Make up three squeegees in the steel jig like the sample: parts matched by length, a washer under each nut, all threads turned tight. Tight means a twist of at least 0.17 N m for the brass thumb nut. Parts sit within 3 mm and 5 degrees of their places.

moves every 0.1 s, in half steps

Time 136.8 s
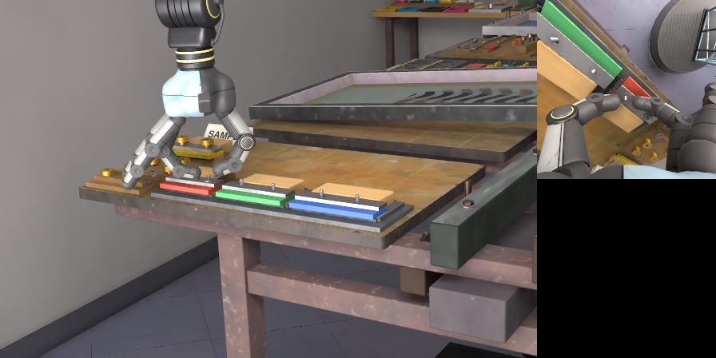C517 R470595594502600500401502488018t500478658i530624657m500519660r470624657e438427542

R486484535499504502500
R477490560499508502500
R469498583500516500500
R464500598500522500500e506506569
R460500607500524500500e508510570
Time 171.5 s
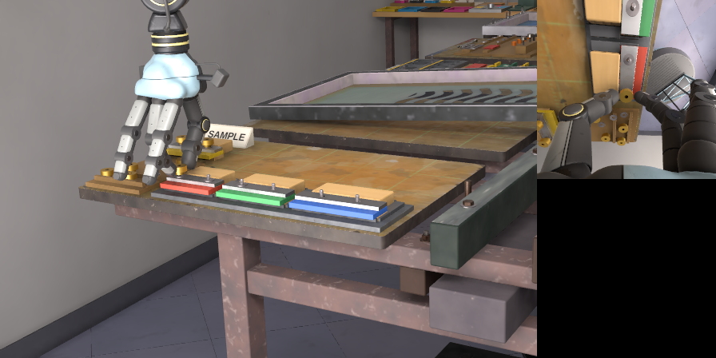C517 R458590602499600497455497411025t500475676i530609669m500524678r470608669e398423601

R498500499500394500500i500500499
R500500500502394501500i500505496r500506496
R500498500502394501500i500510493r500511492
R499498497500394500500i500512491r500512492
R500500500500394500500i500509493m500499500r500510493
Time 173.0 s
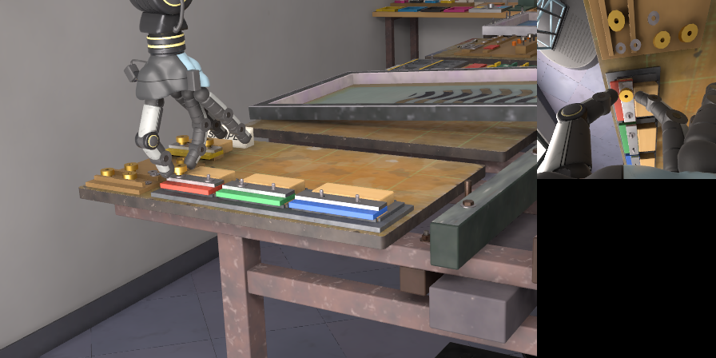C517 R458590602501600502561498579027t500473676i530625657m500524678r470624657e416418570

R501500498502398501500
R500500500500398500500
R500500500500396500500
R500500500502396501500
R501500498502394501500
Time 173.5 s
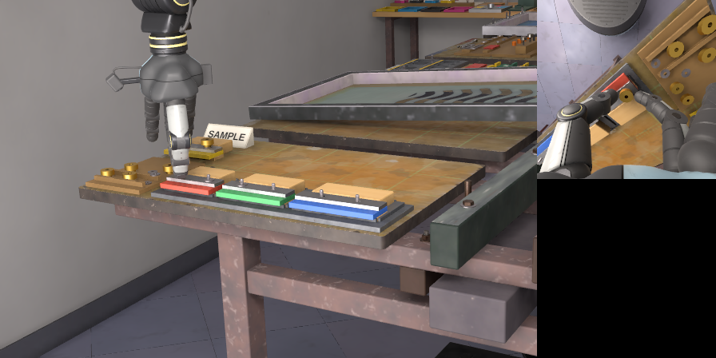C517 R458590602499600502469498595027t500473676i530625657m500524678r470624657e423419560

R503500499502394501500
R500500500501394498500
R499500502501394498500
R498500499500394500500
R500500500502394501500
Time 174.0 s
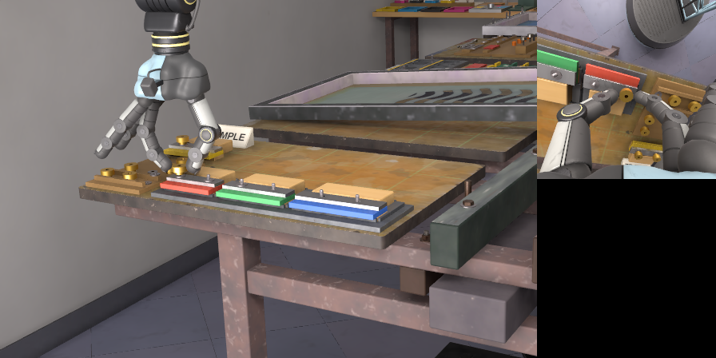C517 R458590602498600500403498525027t500473676i530625657m500524678r470624657e430423549

R500502500502394501500
R500500500500394500500
R500500500500396500500
R500500500501410498500
R500500500501432498500
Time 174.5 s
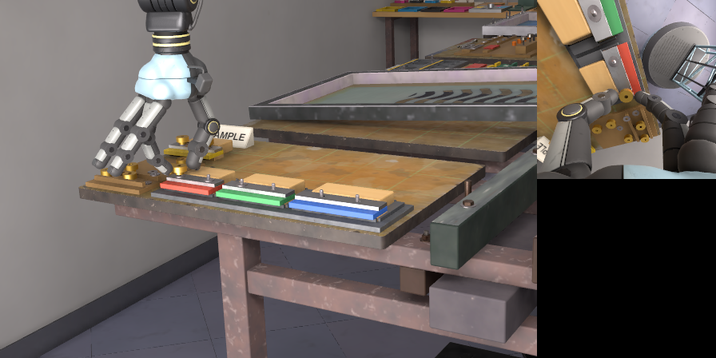C517 R458591602498600498421498439027t500473676i530625657m500524678r470624657e439428538

R500500500500462500500
R500500500500486500500
hold
hold
hold
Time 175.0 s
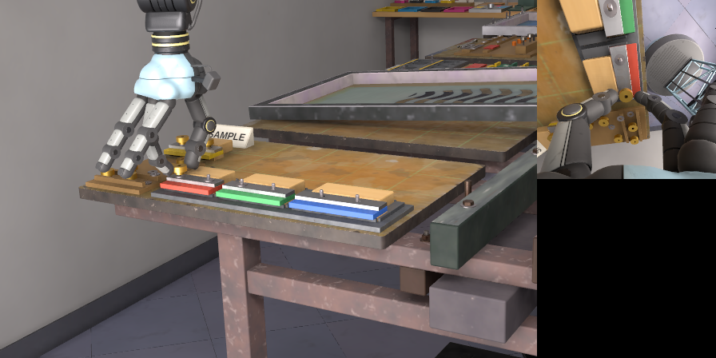C517 R458591602498600498429498430027t500473676i530625657m500524678r470624657e440430536

hold
R500500500499506502500t500504500m500497500
R499500502499514502500t500506500m500494500
R500500500500528500500t500506500
R500500500500544500500t500503499i500498502m500496499r500499501
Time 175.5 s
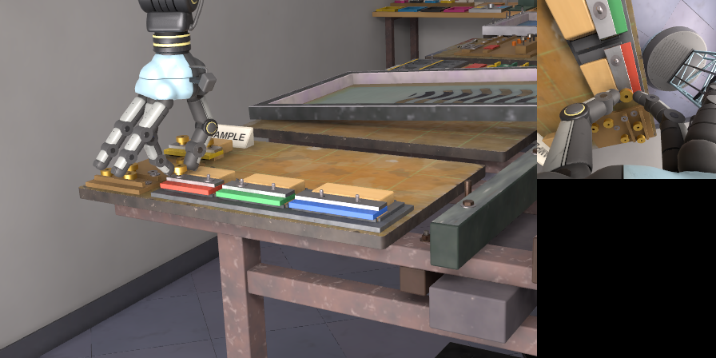C517 R458591602498600498419497442020t500477677i530625657m500521679r470624657e440429537

R498500499500570500500t500502498i500494505m500496497r500494505
R500500500500594500500t500506498i500493506m500493497r500493506
R500500500500606500500i500494505m500493498r500492506
R500500500499608502500i500493505r500493506
R501498498499606502500i500494505r500493505
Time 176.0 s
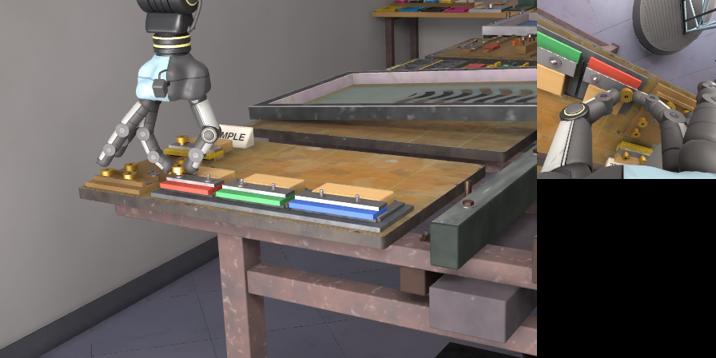C517 R458591602497600501404497528019t500478676i530616664m500520678r470615665e433424546

R499498497497606501500i500494504
R498500499498606499500t500504499r500500499
R500500500500606500500i500499500
R500498500500608500500i500497501
R500500500499608502500
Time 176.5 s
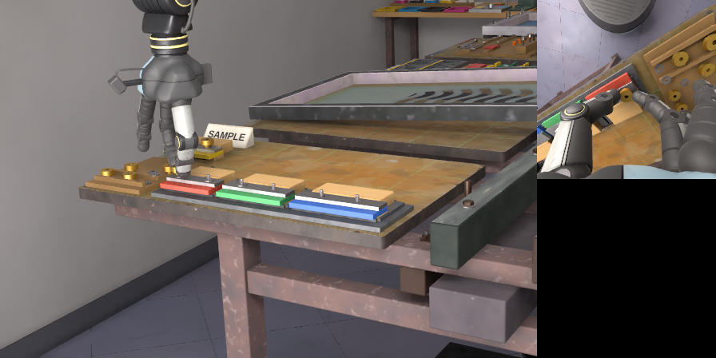C517 R458591602499600503472497596019t500478676i530610668m500520678r470609670e425420557

R500500500497606501500
R500500500498604499500
R500500500498602499500
R500500500500602500500
R500500500500602500500
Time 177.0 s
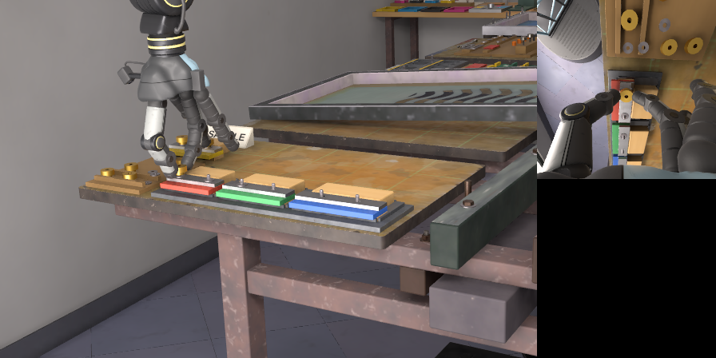C517 R458591602501600502563497577019t500478676i530608669m500520678r470609670e418418568

R500498500500602500500
R500500500499602502500
R500500500497602501500
R500500500498602499500
R500500500498602499500
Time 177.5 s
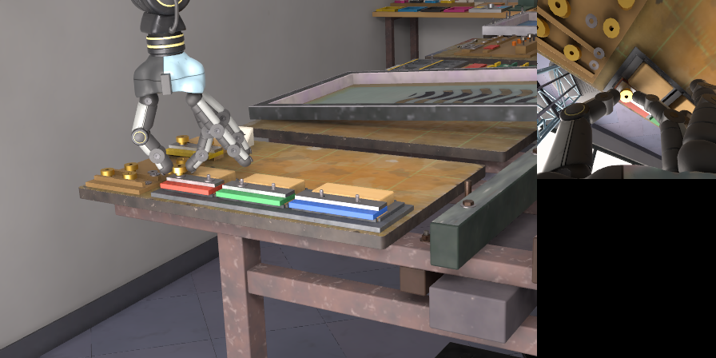C517 R458591602502600500600498493019t500478676i530608669m500520678r470609670e411418578

R500500500500602500500
R500500500500604500500
R500500500498606499500
R500500500498606499500
R500500500498606499500
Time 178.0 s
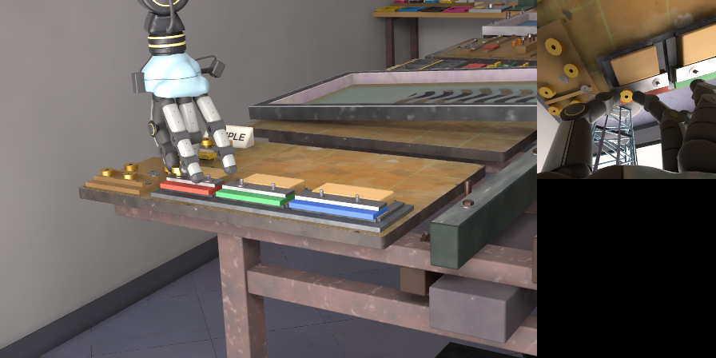C517 R458591602501600498549498413019t500477676i530608669m500520678r470609670e406419588

R500500500500608500500
R500500500500608500500
R500500500500606500500
R500500500498606499500
R500500500498606499500
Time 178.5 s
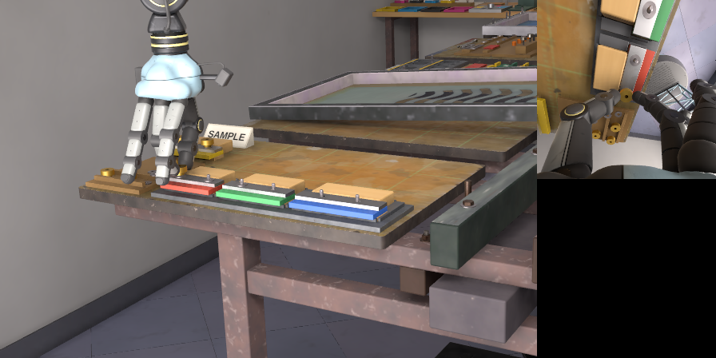C517 R458591602499600498453497412019t500478676i530608669m500520678r470609669e400422599

R500500500500604500500
R501500498500590500500
R501498498500568500500
R501500498500538500500
R501500498500514500500
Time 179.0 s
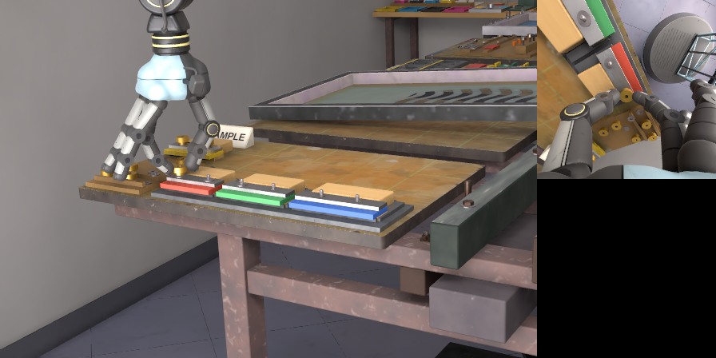C517 R458591602498600499410497456019t500478676i530608669m500520678r470609669e396425607

hold
hold
R500498500500494500500i500500501m500494498r500505496
R500498500500486500500t500502499m500498499r500502498
R500498500500472500500t500499500i500499500m500501500r500501500
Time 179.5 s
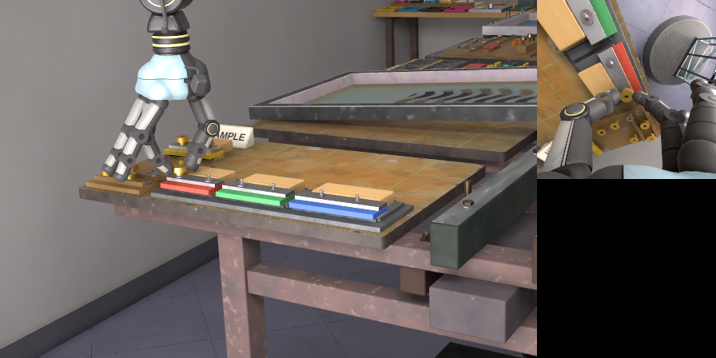C517 R458591602498600499414497450020t500477676i530609669m500521678r470607671e396425606

R500500500500456500500i500499500
R500500500500430500500t500499500
R500500500500406500500t500499500m500501500r500501500
R500500500500394500500t500497500m500502500r500498502
R500500500500392500500t500496500m500503500r500499501
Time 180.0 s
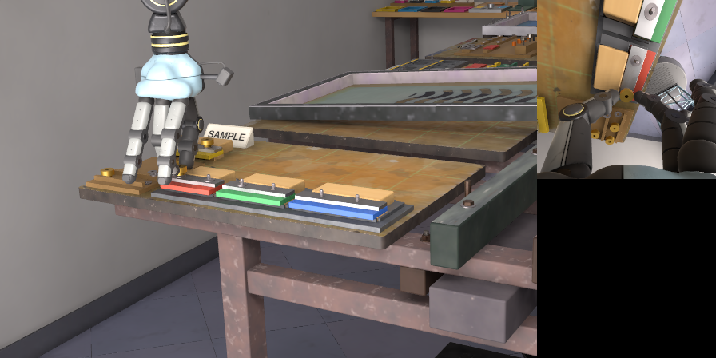C517 R458591602499600497474497404025t500475677i530608669m500523679r470608670e400422599

R498500499500394500500t500497500i500504498r500503498
R498498499500394500500i500510493m500501500r500510492
R499498497500394500500t500500499i500512492r500509493
R500500500502394501500i500511492m500499499r500506496
R500500500502394501500i500508494r500505496
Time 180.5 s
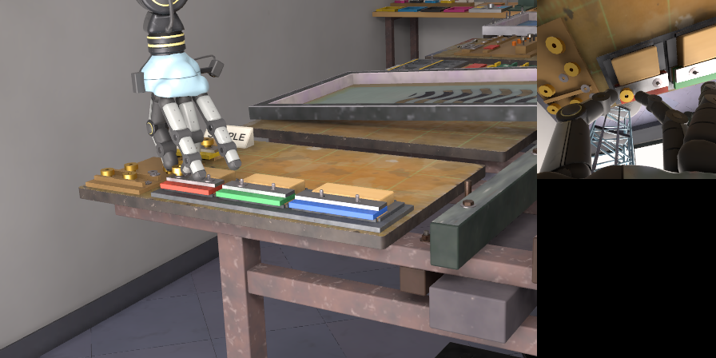C517 R458591602502600498567498426028t500473676i530621660m500524678r470615665e405419588

R501500498500394500500t500501500r500510492
R500498500500394500500i500502498
R500498500502396501500r500506494
R501500498502398501500i500501499r500503497
R501500498500398500500i500503497
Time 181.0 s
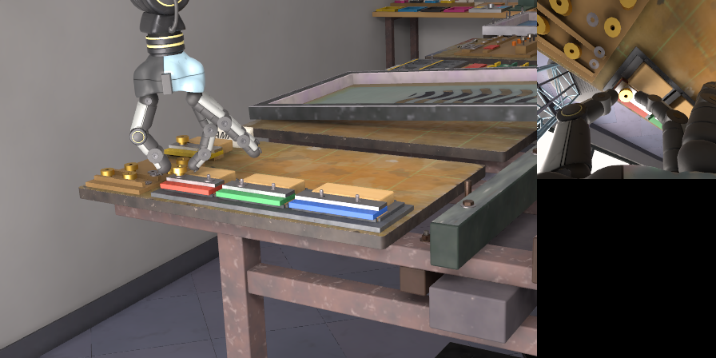C517 R458591602503600500599497514026t500474676i530622659m500524678r470624657e411418578

R500500500500398500500
R498500499502398501500
R499500497502400501500
R501500498500400500500i500504496
R500500500500398500500
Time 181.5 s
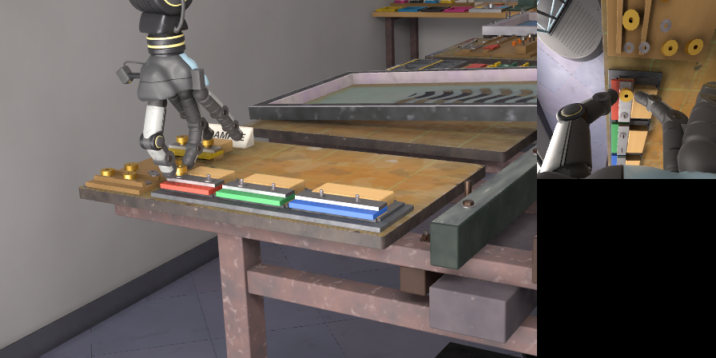C517 R458590602501600502545498589026t500474676i530622659m500524678r470625657e417418568

R500500500502398501500
R501500498502396501500
R500500500500396500500
R499500502500394500500
R500500500502394501500
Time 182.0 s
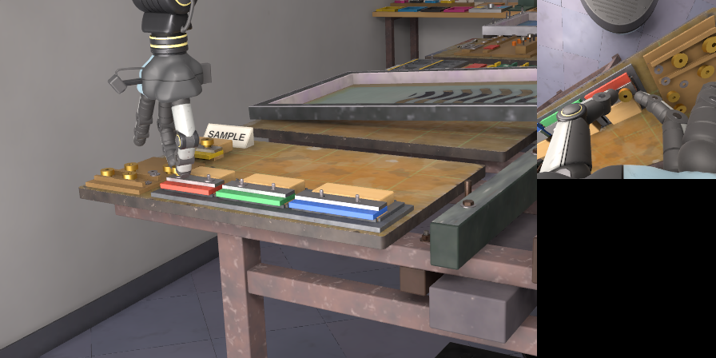C517 R458591602498600502451498587026t500474676i530622659m500524678r470625657e424420558

R501500498502394501500
R500502500503394499500
R500502500501394498500
R500500500500394500500
R500500500500394500500
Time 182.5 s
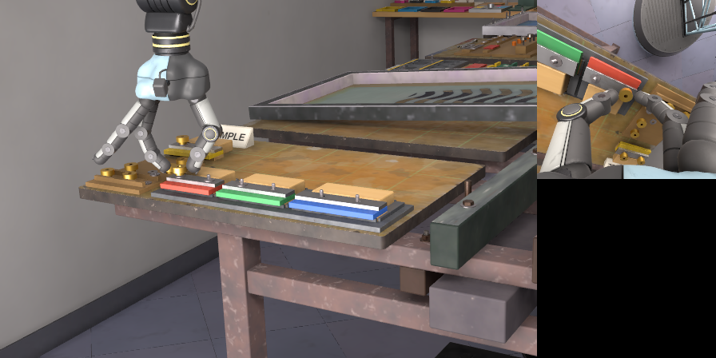C517 R458591602497600500400497506026t500474676i530622659m500524678r470625657e433424546

R500500500502394501500
R500500500502396501500
R500500500501412498500
R500500500501432498500
R499500502500460500500
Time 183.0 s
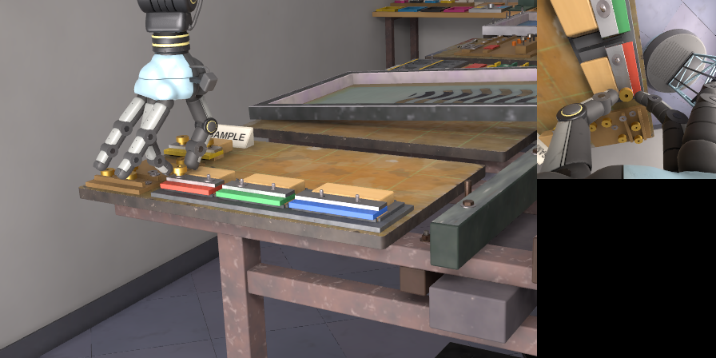C517 R458591602498600498426497432026t500474676i530622659m500524678r470625657e440429536

hold
hold
hold
hold
hold
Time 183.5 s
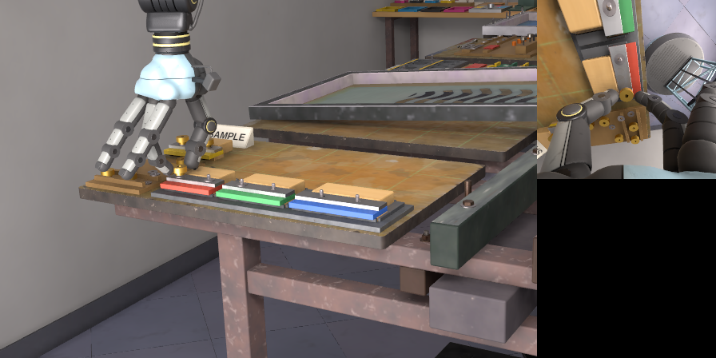C517 R458591602498600498428497431026t500474676i530622659m500524678r470625657e441430536

R498500499500506500500t500503500i500503498m500498500
R498500499500514500500t500505500m500496500
R500500500500528500500t500505500m500496500
R501500498500544500500t500499500m500496500
R501500498500570500500t500502499i500499501m500498499r500499501
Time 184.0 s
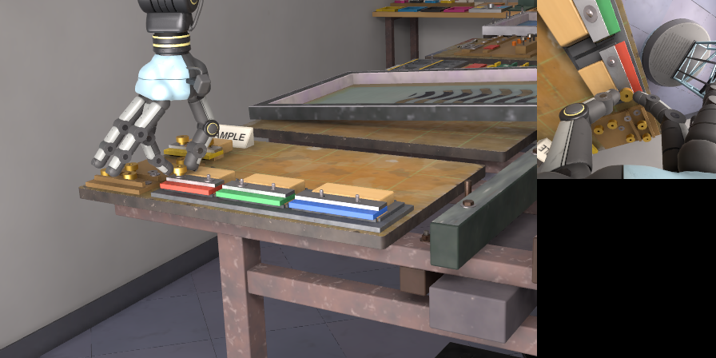C517 R458591602497600499412497453021t500476676i530624657m500521678r470625657e439428538

R498500499500594500500t500503498i500494505m500496498r500494505
R500500500499604502500t500505499i500493506m500496499r500493506
R500500500499606502500i500492506m500496499r500492506
R500500500498606499500i500492506r500492506
R498500499498608499500i500492506r500492506
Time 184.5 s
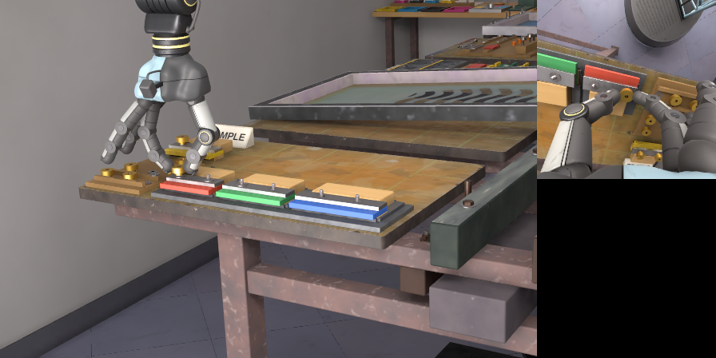C517 R458591602498600501411498546020t500477676i530614665m500521678r470615665e431423549

R498498499499608502500i500493505m500495499
R501500498499606502500r500495503
R501500498500606500500
R499500502500606500500
R500500500500606500500
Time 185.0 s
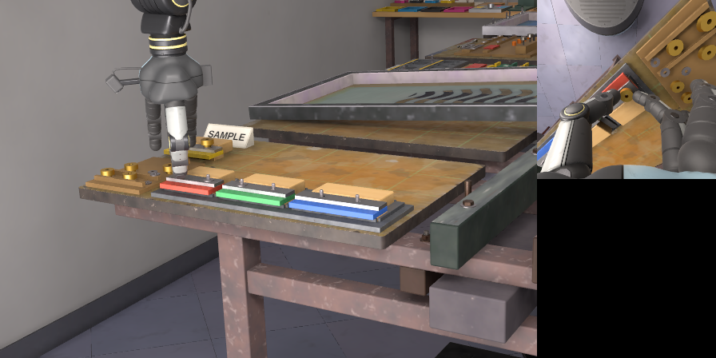C517 R458591602500600503491497600020t500478676i530609669m500521678r470608669e423419559

R500500500497604501500
R500500500497602501500
R500500500500602500500
R500500500500602500500
R500500500500602500500
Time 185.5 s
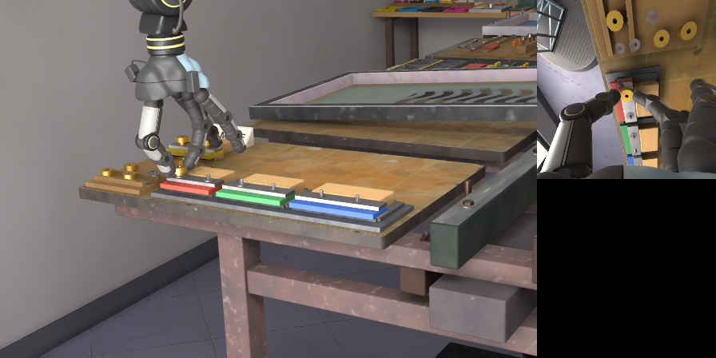C517 R458591602502600502577497564020t500478676i530609669m500521678r470608669e416418569

R500500500498602499500
R500500500498602499500
R500500500499602502500
R500500500499602502500
R500500500498604499500
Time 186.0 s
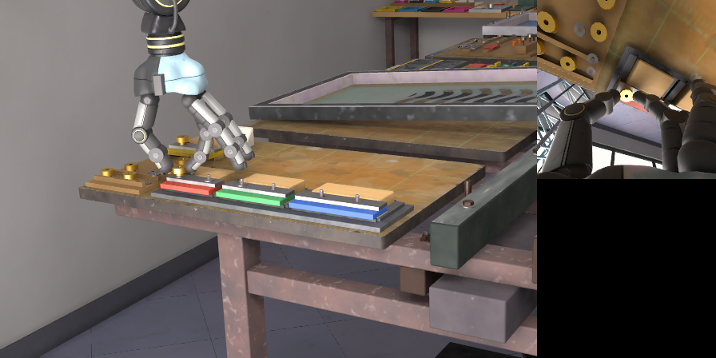C517 R458591602502600500596498474020t500478676i530609669m500521678r470608669e410418580

R500500500498604499500
R500500500500606500500
R500500500500606500500
R500500500498606499500
R500500500498606499500
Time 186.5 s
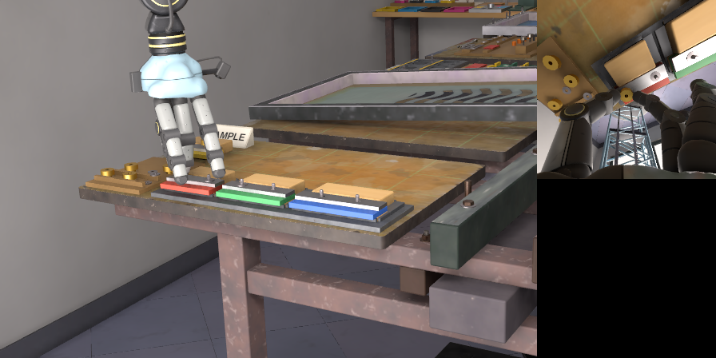C517 R458591602500600498530498405020t500478676i530609669m500521678r470608669e405420590

R500500500500608500500
R501500498500610500500
R500500500498610499500
R500500500498608499500
R500500500500604500500
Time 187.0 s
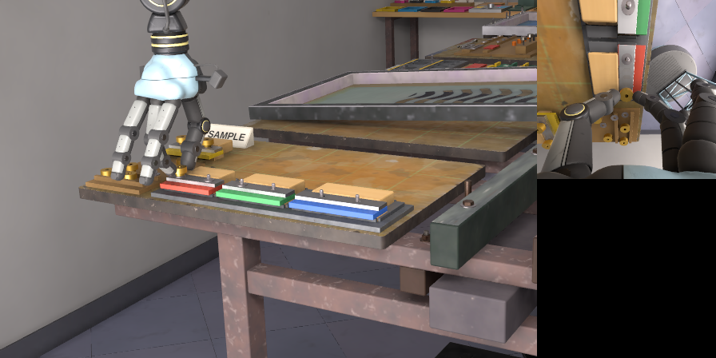C517 R458591602498600498435497424020t500477676i530609669m500521678r470608669e399423601

R501500498500588500500
R500500500500566500500
R500500500500536500500
R501500498500512500500
hold
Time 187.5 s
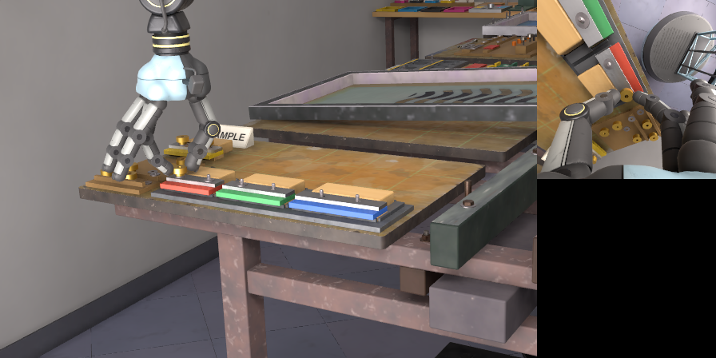C517 R458591602497600499410497457020t500478676i530609669m500521678r470608669e396425607

hold
R500498500500494500500t500503499m500496498
R500498500500486500500t500501500m500498500
R500498500500472500500t500499500m500501500
R500498500500456500500
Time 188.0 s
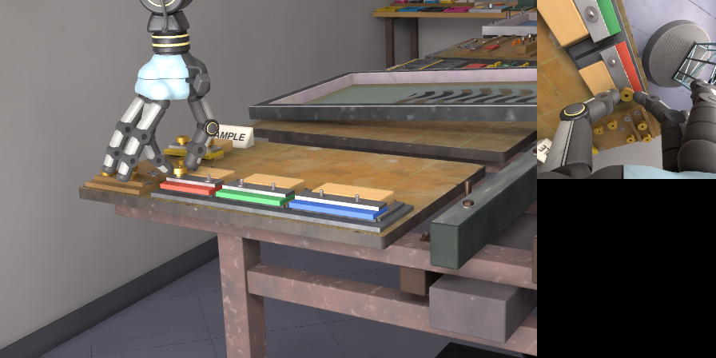C517 R458590602498600499418497443021t500477676i530609669m500522678r470608669e396424606

R500500500500430500500t500499500m500501500
R500500500500406500500t500498500m500501500
R500500500500394500500t500497500m500503500
R499500497500392500500t500497500m500503500
R498500499500394500500i500502499m500502500r500502499
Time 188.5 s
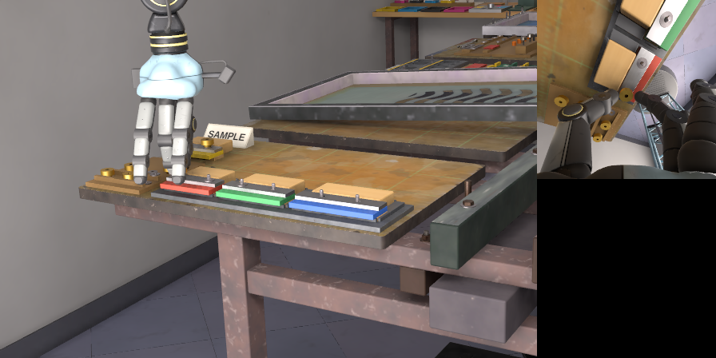C517 R458591602500600497493497400027t500474676i530609669m500525679r470608669e401421597

R500498500500394500500i500509494r500509494
R500500500500394500500i500512491m500499500r500511492
R500500500502394501500i500511491r500511492
R498500499502394501500t500500499i500507494r500508494
R501498498500394500500i500505496r500505496
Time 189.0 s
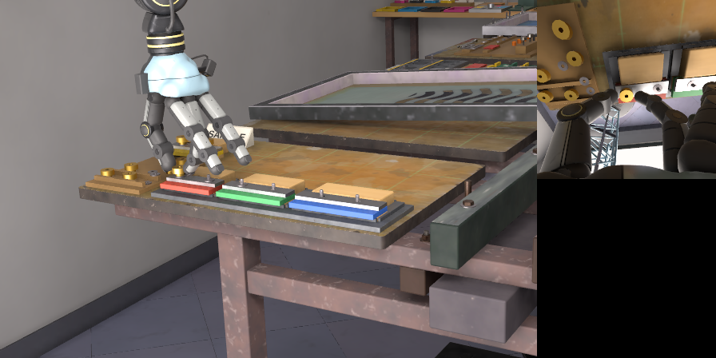C517 R458591602502600498580497440027t500473676i530622659m500524678r470623659e406419586

R500498500500394500500r500503498
R500500500502396501500
R501500498502398501500
R501500498500398500500
R498500499500398500500
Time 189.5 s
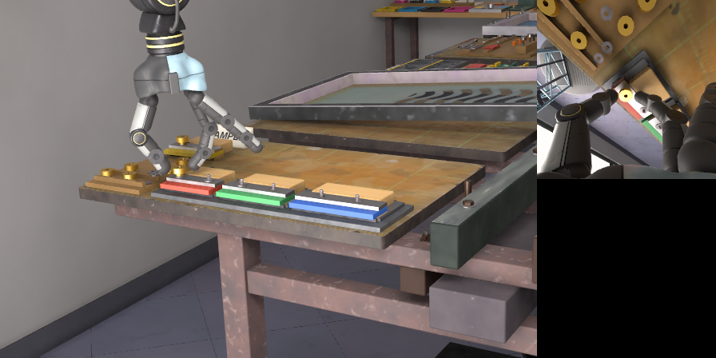C517 R458591602503600501594497533027t500473676i530625657m500524678r470625657e412418576

R498500499500398500500
R501500498502398501500
R501500498502398501500
R500500500500400500500
R500500500500400500500
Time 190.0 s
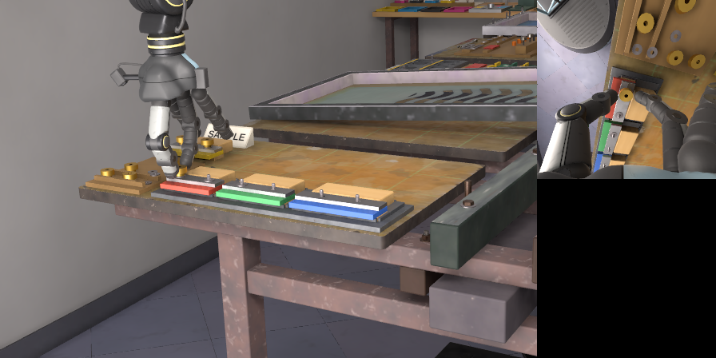C517 R458591602501600502528498596027t500473676i530625657m500524678r470625657e418418566

R500500500500396500500
R501500498502394501500
R501500498502394501500
R500500500500394500500
R500500500500394500500
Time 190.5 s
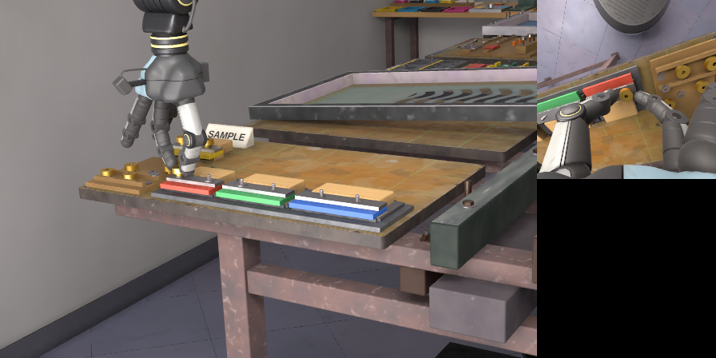C517 R458590602498600502435498576027t500473676i530625657m500524678r470625657e426420555

R500500500500394500500
R500502500502394501500
R500502500502394501500
R500500500502394501500
R500500500501394498500
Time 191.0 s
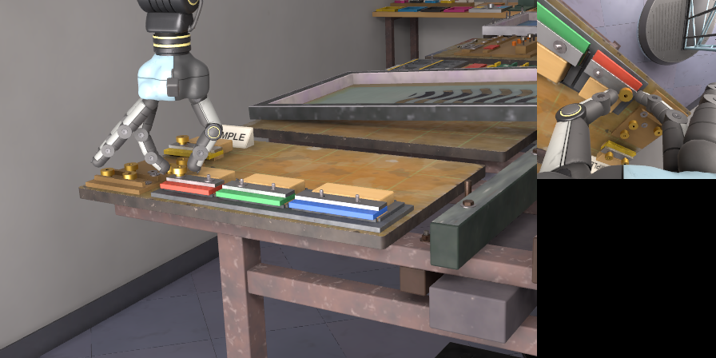C517 R458591602497600500401497486027t500473676i530625657m500524678r470625657e435425544

R500500500501396498500e526518468
R499500502500410500500
R500500500500432500500
R500500500502462501500
hold
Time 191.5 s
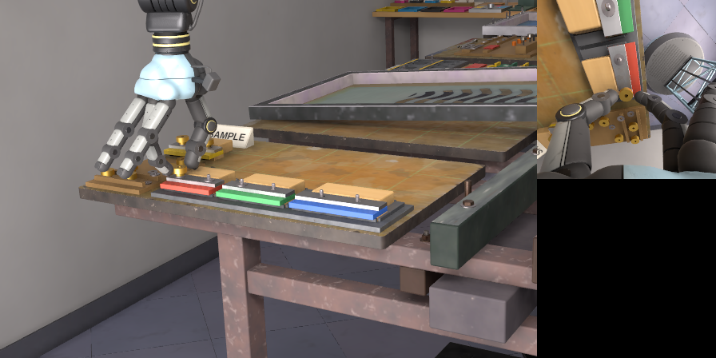C517 R458591602498600498428497431027t500473676i530625657m500524678r470625657e440430536

R500500500500498500500
hold
hold
R500500500500508500500m500498499
R500500500500516500500t500504500m500494499
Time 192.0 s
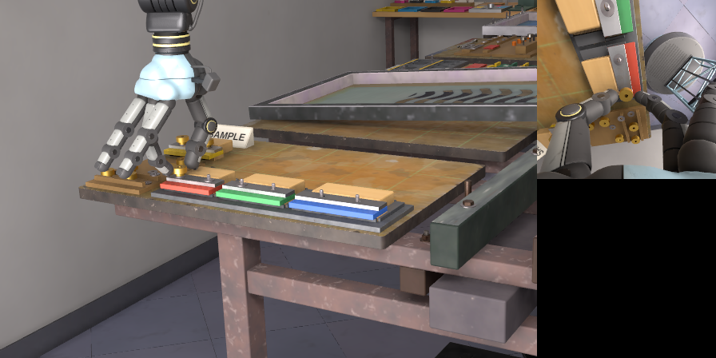C517 R458591602498600498426497433026t500473676i530625657m500523678r470625657e440430536

R500500500500528500500m500494500
R500500500500544500500t500504500
R500500500500570500500t500504500m500501500
R500500500500594500500t500501500m500497499
R500500500498604499500t500502499i500497503m500493497r500496503
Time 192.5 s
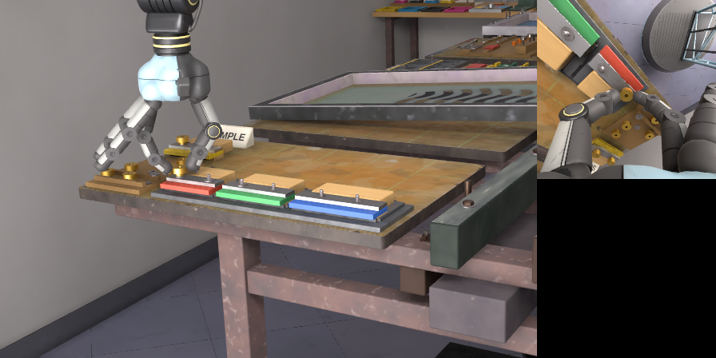C517 R458591602497600500401497488021t500477676i530625657m500521678r470624657e436426542

R498500499497606501500i500494505r500493506
R500500500499608502500i500493506m500493498r500493506
R501500498500608500500t500503499i500495504r500492506
R501498498500606500500i500495504r500494505
R498500499500606500500i500496503r500495504
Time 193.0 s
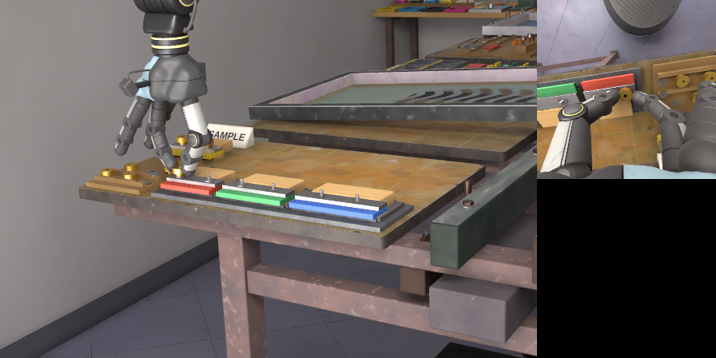C517 R458591602498600502437497577019t500477675i530616664m500520678r470615666e427421553

R500500500500606500500i500496503r500496502
R500500500499606502500r500501499
R500500500499606502500i500497502r500500499
R498500499500606500500r500497502
R498500499498606499500
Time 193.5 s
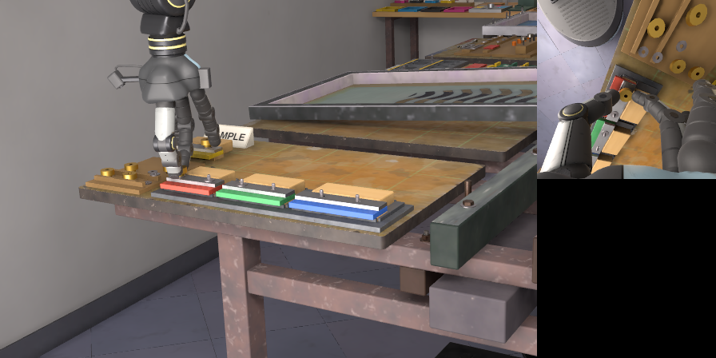C517 R458591602501600503531497595019t500477675i530612667m500519678r470611668e420419564

R498500499498606499500i500498501r500496502
R500500500499604502500
R498500499500602500500i500498501
R498500499500602500500i500498501
R499500502500602500500
